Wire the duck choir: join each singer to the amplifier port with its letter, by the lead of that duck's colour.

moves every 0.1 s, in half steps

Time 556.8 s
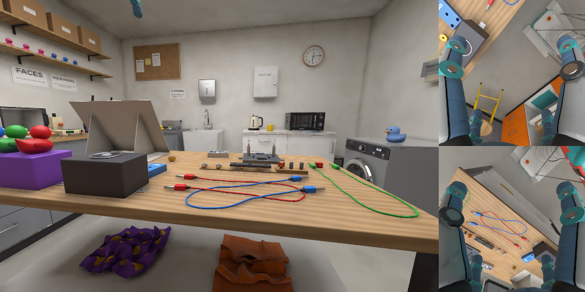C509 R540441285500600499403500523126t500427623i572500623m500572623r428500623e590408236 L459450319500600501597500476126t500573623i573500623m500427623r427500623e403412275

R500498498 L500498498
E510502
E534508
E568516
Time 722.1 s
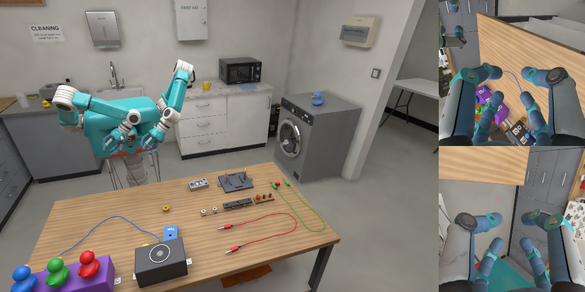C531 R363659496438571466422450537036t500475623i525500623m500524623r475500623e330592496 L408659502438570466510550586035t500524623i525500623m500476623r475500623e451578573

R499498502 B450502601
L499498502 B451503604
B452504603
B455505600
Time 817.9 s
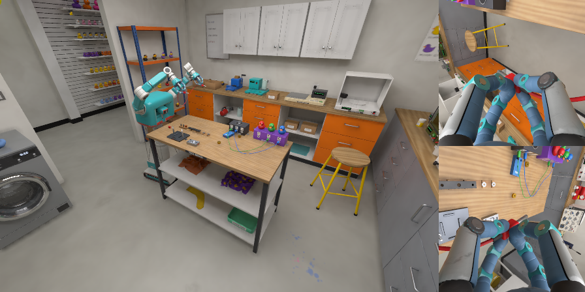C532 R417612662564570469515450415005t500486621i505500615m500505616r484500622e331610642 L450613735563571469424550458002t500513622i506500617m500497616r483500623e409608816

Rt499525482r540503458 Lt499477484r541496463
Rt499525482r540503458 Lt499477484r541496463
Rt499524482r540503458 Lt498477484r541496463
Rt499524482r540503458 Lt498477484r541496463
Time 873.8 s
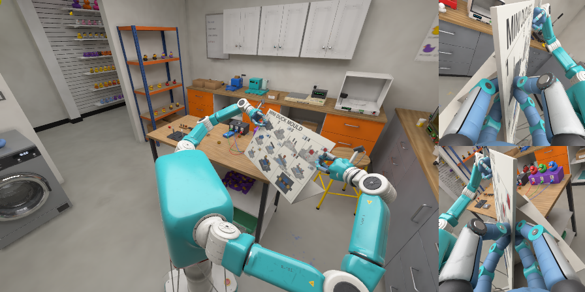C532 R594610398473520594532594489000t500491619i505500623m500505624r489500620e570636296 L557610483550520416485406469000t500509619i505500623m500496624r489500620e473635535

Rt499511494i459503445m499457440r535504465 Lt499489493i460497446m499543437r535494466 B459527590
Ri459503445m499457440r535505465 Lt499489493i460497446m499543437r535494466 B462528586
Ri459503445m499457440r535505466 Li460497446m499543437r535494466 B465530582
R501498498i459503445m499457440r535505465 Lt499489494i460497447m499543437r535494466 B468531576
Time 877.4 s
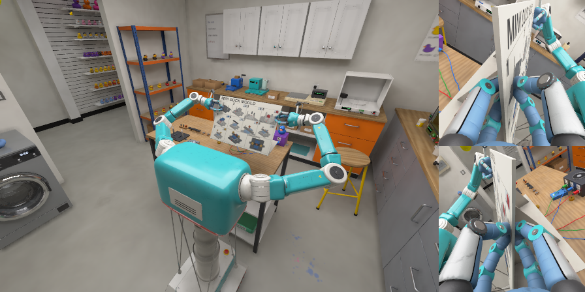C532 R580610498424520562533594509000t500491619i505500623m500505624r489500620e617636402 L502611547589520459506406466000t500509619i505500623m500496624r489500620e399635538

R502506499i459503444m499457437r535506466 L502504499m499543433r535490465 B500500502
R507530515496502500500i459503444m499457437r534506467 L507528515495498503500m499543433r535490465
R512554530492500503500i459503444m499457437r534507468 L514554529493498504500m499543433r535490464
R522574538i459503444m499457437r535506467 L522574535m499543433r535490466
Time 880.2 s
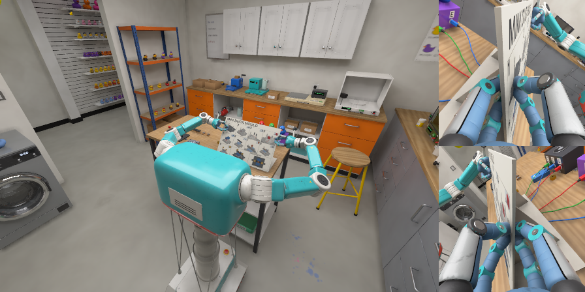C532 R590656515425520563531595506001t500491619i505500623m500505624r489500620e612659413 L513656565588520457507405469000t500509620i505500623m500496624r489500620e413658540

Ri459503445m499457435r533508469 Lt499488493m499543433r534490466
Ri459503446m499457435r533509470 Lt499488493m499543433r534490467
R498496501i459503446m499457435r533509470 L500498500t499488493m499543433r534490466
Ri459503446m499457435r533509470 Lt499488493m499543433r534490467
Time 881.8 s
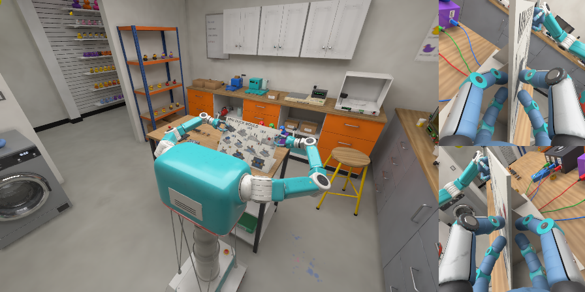C532 R590656515425520563531595506028t500477622i517500623m500518623r478500622e612659413 L513656565588520457507405469027t500523622i517500623m500482623r478500622e413658540

Rt500490502m500509500r496500502 Lt500510502r494500501
Rt500497501 Lt500500501m500496500r500500501
R508496490t500502501 L488496503t500495500
R526498477t500504500 L468498513502500499500t500496499i495500498m500506498r505500499
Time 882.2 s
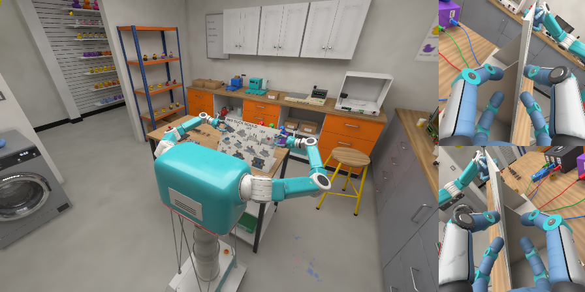C532 R592656514425520563531595506038t500472623i524500623m500524623r476500623e612659412 L511656565588520457507405469037t500527623i523500623m500476623r475500623e412658540

R538496462502500499500t500502499i497500499m500497499r503500499 L452498518t500484493i475500487m500525488r523500489
R538492455t500511496i484500493m500484493r516500493 L443494515t500475485i463500474m500536475r535500476
R524486445t500502500i501500500m500501500r499500500 L438486499502500499500t500479489i471500481m500528482r528500482
R503474430502500499500t500505499i494500498m500493498r506500498 L433474476t500511506i518500508m500482508r487500506
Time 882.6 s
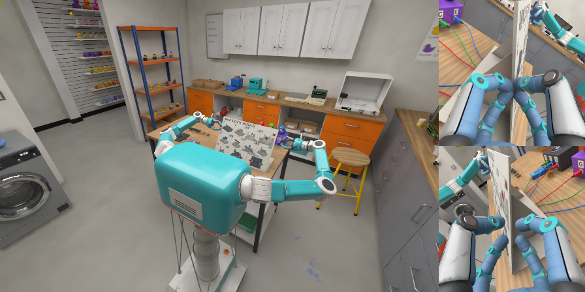C532 R598655504425520563531595507025t500479622i517500621m500517621r483500621e614659405 L499655567588520458507405468004t500510615i507500616m500493616r489500617e405658538

R484466418t500497502i508500503m500508503r492500503 L432464453t500516509i522500509m500479509r484500507
R470462415502498499500 L436460439502500499500t500519509i526500509m500475509r481500507
R466460415502498499500i506500502r494500502 L439460432502500499500t500507503i514500504m500489503r491500503
R465460418 L439460432502500499500t500499500i501500500m500497501r499500500
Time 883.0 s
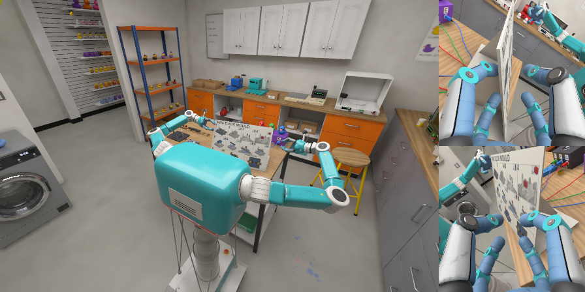C532 R593647486425520563532594508032t500477623i523500623m500523623r477500623e617656386 L485647555589520458506406467043t500527624i529500625m500470625r473500624e386655532

R465460418502500499500 L440460434502500499500i495500498m500502499r503500499
R467462421502498499500e492464420 L445462438m500503499e431462458
R471468435502498499500 L454468446502502499500t500499499i496500499m500504499e442462461
R477476453 L465474459m500504499
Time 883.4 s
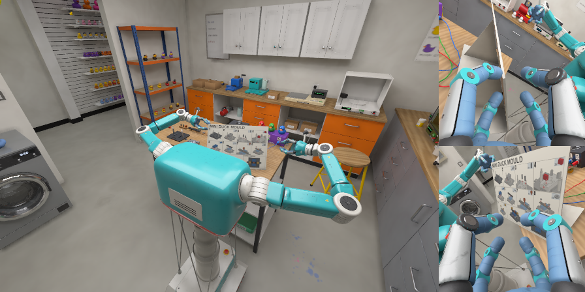C532 R586640471425520563533594509033t500477623i523500623m500523623r477500623e615648369 L474640542589521459506406466036t500524623i524500623m500474624r476500623e371647523

R485486469 L477484474i498500500
L491492489i499500500
hold
R500498500 L500498500
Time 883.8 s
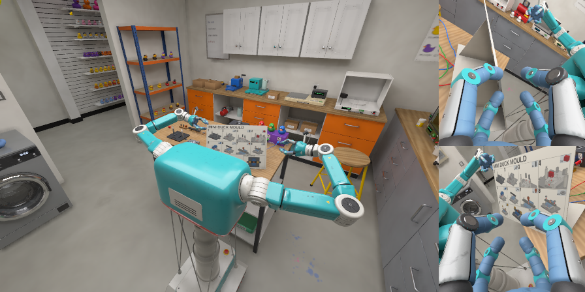C532 R585639468425520563533594509033t500477623i523500623m500523623r477500623e614647365 L472639540589520458506406466034t500524623i524500623m500476623r476500623e368645521

hold
hold
B501500504
B502500517
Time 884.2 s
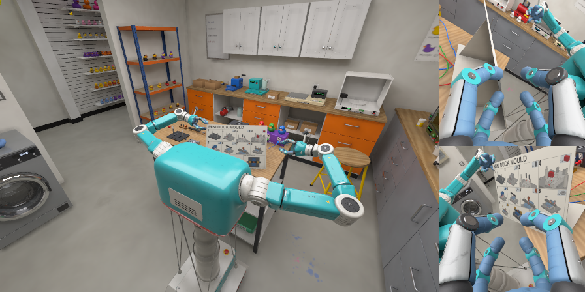C532 R585639469425520562533594510033t500477623i523500623m500523623r477500623e614647366 L472639540589520459506406466034t500524623i524500623m500476623r476500623e368645521

B505500536
R497496499 L496498498 B507501552
R498498505 B508502558
B508503558
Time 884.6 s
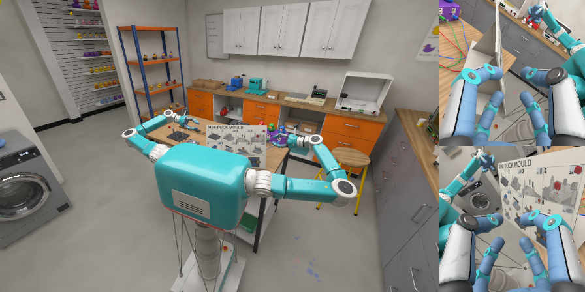C532 R578639488416520550531594515033t500477623i523500623m500523623r477500623e623647388 L454639540594520473511406468034t500524623i523500623m500476623r476500623e357645507

L499496498 B507505547
B505507529
R501498497 L500498500 B502508513
L504498499
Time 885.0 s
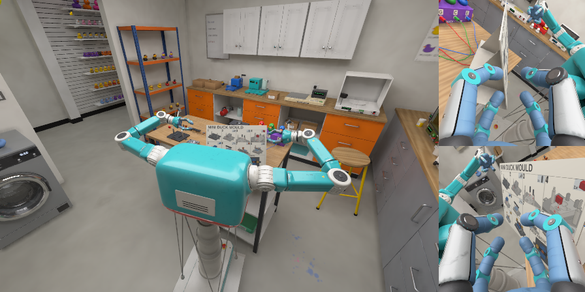C532 R574639497412520543530594517033t500477623i523500623m500523623r477500623e627647404 L447639540596520481514406469034t500524623i523500623m500476623r476500623e350645496

R499496492
L499496498
hold
hold
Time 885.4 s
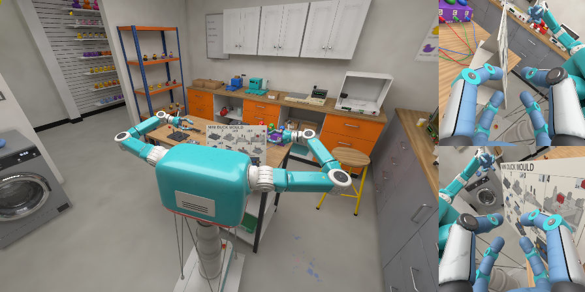C532 R574639497412520543530594517033t500477623i523500623m500523623r477500623e627647404 L447639539596520481514406468034t500524623i523500623m500476623r476500623e350645496

hold
R499496498
hold
L499498498
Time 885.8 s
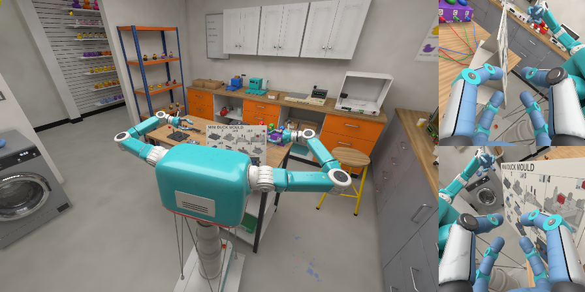C532 R573639497412520543530594517033t500477623i523500623m500523623r477500623e627647404 L447639539596520481514406469034t500524623i523500623m500476623r476500623e350645495

R499498498t500497500i503500500m500503500r497500500 Lt500503500i503500500m500497500r498500500 B500500500
R514508510500496500500t500489500i511500500m500511500r489500500 L509510495500496500500t500511500i511500500m500489500r490500500
R533520523502492499500t500489500i511500500m500511500r489500500 L520524491502490499500
R552534542502488499500 L529534493502486499500m500492500
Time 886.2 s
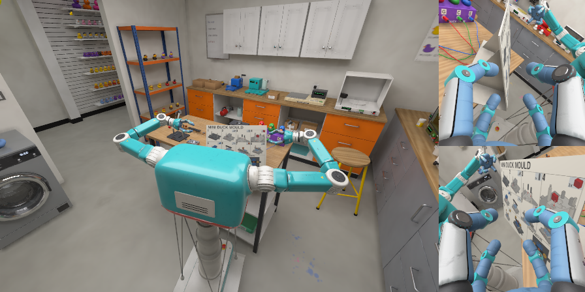C532 R578642500410520539529594519052t500467623i532500623m500532623r468500623e627650408 L449643538597520486515406469052t500533623i532500623m500467623r468500623e349645494

R559542552499484498500 L531536492501484497500r496500500
R555544560501482497500 L532540489501484497500
R544542570501482497500 L534542489501482497500
R527536577501484497500 L535540491502484499500
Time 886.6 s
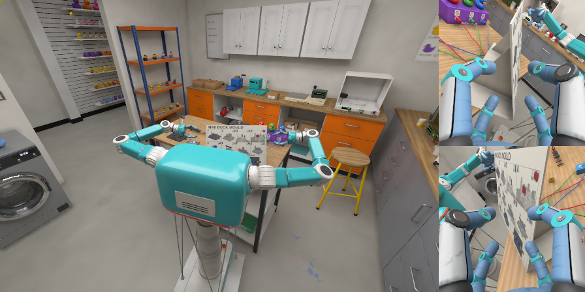C532 R589652514406521527527593524056t500465623i534500623m500535623r465500623e623657428 L457652537598519498517406470056t500535623i534500623m500465623r466500623e348648492

R509526579501486497500 L529534491502486499500
R498518566502490499500 L522528491502488499500
R496512547500492500500 L518524492502490499500
R500506525 L513512494
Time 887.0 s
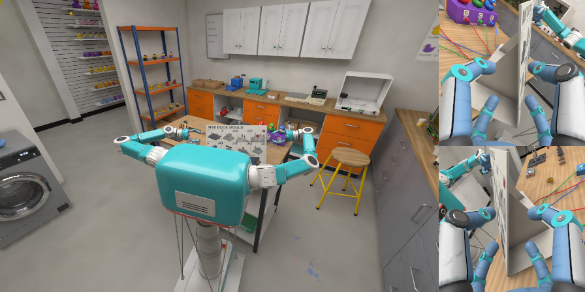C532 R588656527404521519525593526056t500465623i535500623m500535623r465500623e615656448 L462658536598518507519406470056t500535623i534500623m500465623r466500623e348650492

L505502496500498500500
hold
R499496498
Rt500502500i497500500m500498500r502500500 L502496499t500498500i497500500m500503500r503500500
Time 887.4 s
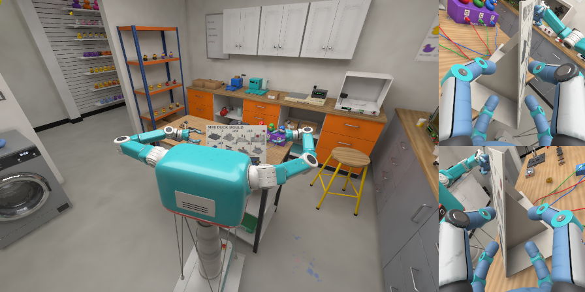C532 R588656528404521519526593526056t500465623i535500623m500535623r465500623e614656450 L462658535598518507519406471056t500535623i534500623m500465623r466500623e349650492

R481498500t500505500i495500500m500495500r505500500 L518498498t500495500i495500500m500505500r505500500
R458498501i495500500 L541498497m500505500r505500500
R444498503t500505500i495500500m500496500r505500500 L556496497t500496500i495500500m500505500r505500500
R440498503502500499500t500505500i495500500m500496500r505500500 L560496497t500496500i495500500m500505500r505500500
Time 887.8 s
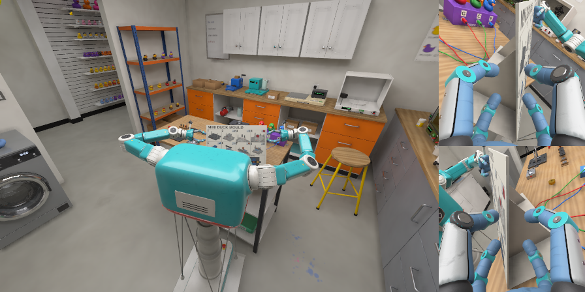C532 R579656528404521519526593526046t500471623i529500623m500530623r470500623e614658449 L471658535598518507519406471045t500529623i529500623m500471623r471500623e353649498

R444498501t500505500i495500500m500496500r505500500 L553498495t500496500i495500500m500505500r505500500
R453496503t500505500i495500500m500496500r505500500 L545496496t500496500i495500500m500505500r505500500
R471498501t500505500i495500500m500496500r505500500 L528496497t500496500i495500500m500505500r505500500
R489498499t500505500i495500500m500496500r505500500 Lt500496500i495500500m500505500r505500500
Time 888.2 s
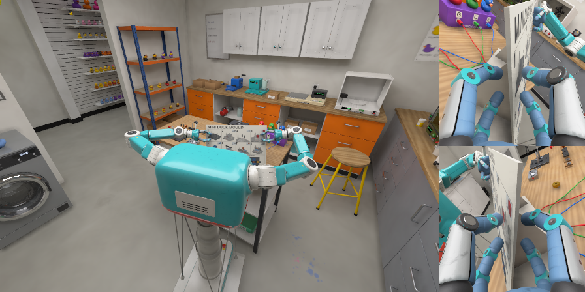C532 R571657529404521519526593527035t500477623i524500623m500525623r476500623e614660448 L480658535598518507519406471035t500525623i523500623m500476623r477500623e359647506

Rt500505500i495500500m500496500r505500500 Lt500496500i495500500m500505500r505500500
Rt500505500i495500500m500496500r505500500 Lt500496500i495500500m500506500r505500500
R499496498t500505500i495500500m500496500r505500500 Lt500496500i495500500m500506500r505500500
Rt500505500i495500500m500496500r505500500 Lt500496500i495500500m500506500r505500500
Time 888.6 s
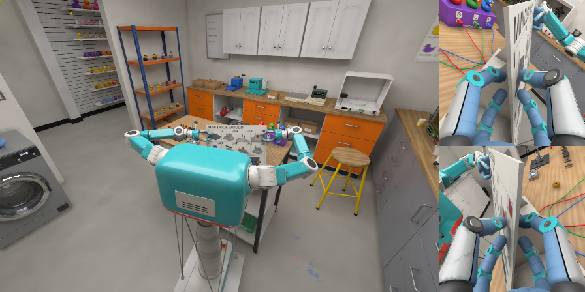C532 R571657529404521520526593527025t500483623i518500623m500521623r481500623e614661448 L480658535598518507519406471024t500520623i518500623m500482624r482500624e359647506

Rt500505500i495500500m500496500r505500500 Lt500496500i495500500m500506500r506500500
Rt500505500i494500500m500495500r505500500 Lt500496501i495500500m500506500r506500500
Rt500505500i494500500m500495500r505500500 L499498498t500496501i494500500m500506500r506500500
Rt500502500i494500500m500495500r505500500 Lt500495500i494500500m500506499r501500499
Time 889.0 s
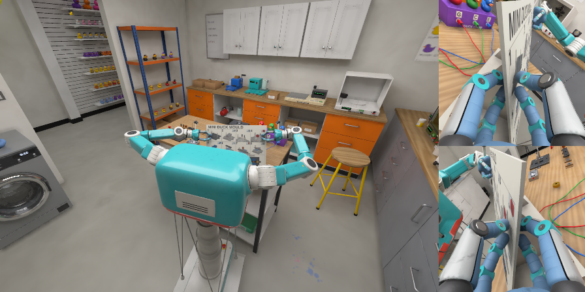C532 R571656529404521520526593527015t500488624i512500624m500516623r487500624e614660448 L479658535598518507519406471013t500515624i512500624m500489624r487500624e359647506

Rt500499500i494500500m500495500r506500500 Lt500494499i494500499m500506499
Ri494500499m500495500r506500499 Lt500494499i494500499m500506499
Ri494500499m500495500r501500499 Lt500499500i494500500m500504500
Ri499500499m500495500 Li496500500m500500499
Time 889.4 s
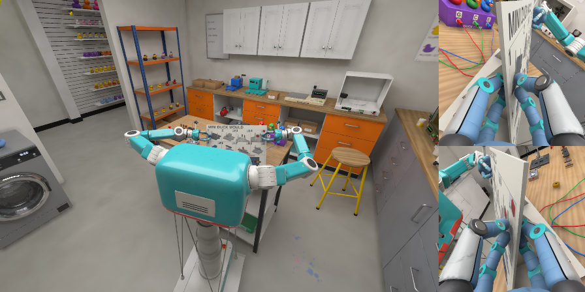C532 R571656529404521520526593527011t500487624i508500624m500511623r488500624e614660448 L480658535598518507519406471006t500512624i508500624m500492624r486500623e359647506

R497498499i499500499m500495500 Lt500488493i484500490m500517489r516500492
Rm500495500 Lt500475483i469500472m500532472r532500477
Rm500494499 Lt500470476i463500459m500539460r537500466
Rt500505498i492500496m500493496r507500497 Lt500477483i467500468m500534469r531500474
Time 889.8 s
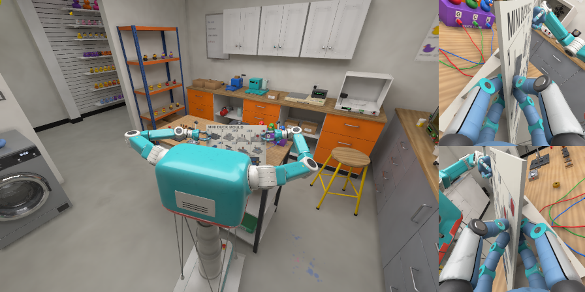C532 R571656529404521520526593527008t500486624i509500624m500508624r488500623e614661448 L480658535598518506519406471001t500508622i506500623m500494622r490500622e359647506

Rt500519489i474500481m500475481r525500483 L497498499502498499500t500479485i469500471m500532471r530500476
Rt500528478i462500463m500464462r538500465
Rt500523483i465500468m500466467r535500469 Lt500478483i467500468m500534468r531500473
Rt500523482i463500463m500463462r538500464 Lt500475479i464500462m500537462r534500468
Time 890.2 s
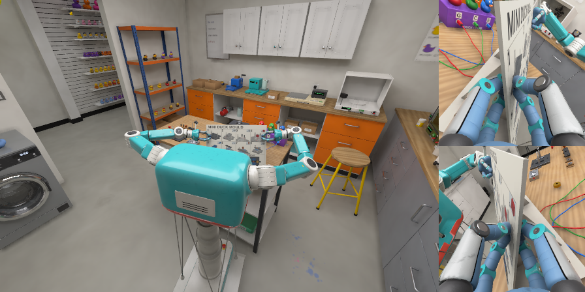C532 R571656529404521519526593527001t500492621i506500623m500506623r490500623e614661448 L480658535598518507519406470001t500508622i506500623m500494622r490500622e359647506

R502498499t500525479i461500457m500462456r540500458 Lt500473477i462500457m500539457r537500464
Rt500526477i460500454m500461453r541500455 Lt500472475i461500454m500540454r538500461
Rm500461455 L497498499
R502488499494502500500 L497484499494498502500i462500455
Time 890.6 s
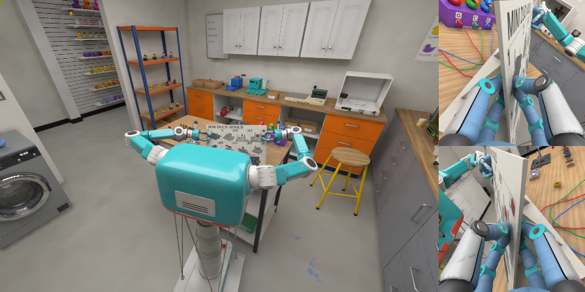C532 R571656529404521518526593526001t500492621i506500622m500506623r490500622e614660448 L480658535598518506519406471001t500508622i506500623m500494622r490500621e359647506

R502476499489502504500t500526478i461501455 L497466499487498504500e503452503
R504466499490502503500r539501457 L501456502489498504500e504448505
R508466499496504501500 L504460507t500472476r536499463e506466506
R515470493500510500500 L513470519501504502500
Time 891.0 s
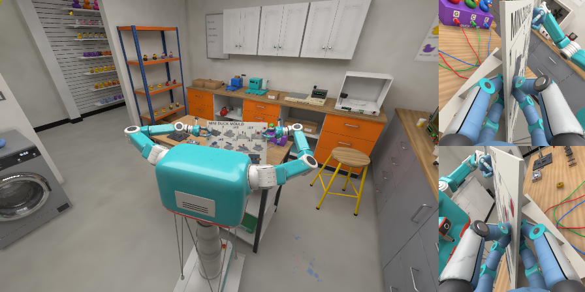C532 R572651529404520518524595521001t500492621i506500622m500506623r491500622e614658450 L481651536598520504521405476001t500508621i506500623m500493623r491500621e360640507

R520476485500516500500 L521478531501512502500
R527482479500520500500 L529484537500514500500
R527484479500520500500t500525479i460501455r539501457 L531484538500514500500
R527484479499520498500i460501454r539501457e526488445 L534484539500516500500i462499455m501540453r536499463
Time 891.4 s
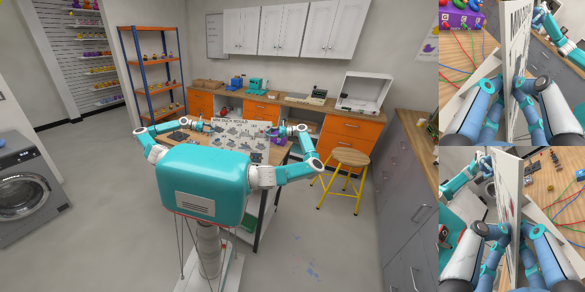C532 R577647526407520530526595517001t500492621i506500622m500506623r491500622e618657441 L488647543598520491517405474001t500508621i506500623m500493623r491500621e369646515

R527486479502520499500i460501454r539501457 L536486539500516500500
R527488479502520499500i460501454r539502456 L538490538500514500500
R524492477500520500500i460502454r539502456 L537492536501514502500
R524494477500520500500i460502454r539502457 L537494536501514502500i462499455m501540452r536499463
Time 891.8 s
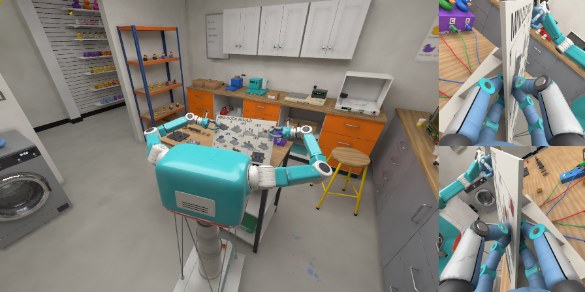C532 R582646522411520542528595514001t500492621i506500622m500506623r491500622e623655431 L496646551595520478514405472001t500508621i506500623m500493623r491500621e383650523

R522496476502520499500i460502454r539502457 L536498534500514500500i462499455m501540452r536499463
R522498476501520497500t500525480i460502454r539502457 L538500534500514500500i462499455m501540452r536499463
R520500477499520498500i460502454r539502457 L538502534500514500500t501473477i462499455m501540452r536498463
R517502475500520500500i460502454r539502457 L538502532501514502500t501473477i462499456m501540452r536498464
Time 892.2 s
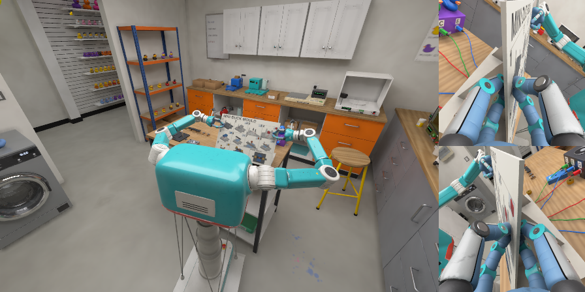C532 R587647518418521553530595510001t500492621i506500622m500506623r491500622e625654420 L505647558592520466509405470001t500508621i506500623m500494622r491500621e400652529

R515504474500520500500i460502453m500461454r539502456 L537504528501514502500t501473477i462499456m501540452r536498464
R514506479500518500500i460502453r539502456 L531506524500512500500t501473477i462498455m501540451r536498463
R512512486500514500500t500524480i460502453r539502456 L523512520500508500500t501473477i462498455m501540451r536498463
R509518495i460502453r539502456 L514518517t501473477i462498455m501540451r536498463
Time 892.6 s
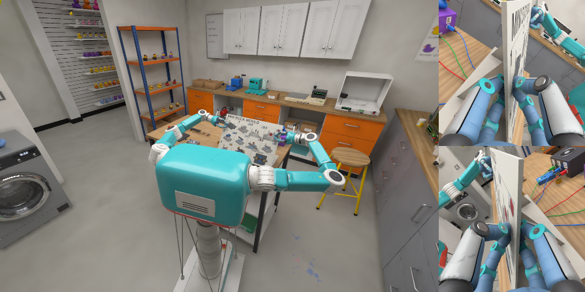C532 R589649514423520561531595507001t500492621i506500622m500506623r491500622e626653411 L512650563588520457506405470001t500508621i506500623m500494622r491500621e417650531

R507522502t500524481i460502453r539502456 L506522511t501473477i462498455m501540451r536498464
R504516501i460502453r539503456 L499516504t501473477i462498455m502540451r536498464
Ri460502453r539503456 Lt501473478i462498456m502540451r536498464
R501498497i460502453r539503456 L496498501t501473477i462498455m502540450r536498464
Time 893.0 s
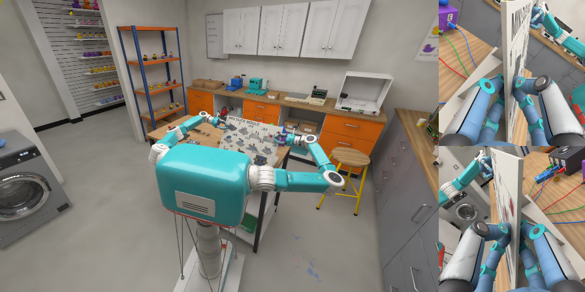C532 R590652515423520561531595507001t500492621i506500622m500506623r491500622e626655411 L513653564588520457506405469001t500508621i506500623m500494622r491500621e420651530

Ri460502453r539503456 Lt501473477i462498455m502540450r536498464
Ri460503453r539503456 Lt501473478i462498455m502540450r536498464
R501500496503504497500t500523482i460503453r539503456 L496498499502496499500t501474478i462498455m502540450r536498464
R500504494505504496500i460503453r540503456 L495500497506496498500t501474478i462498455m502540450r536498464
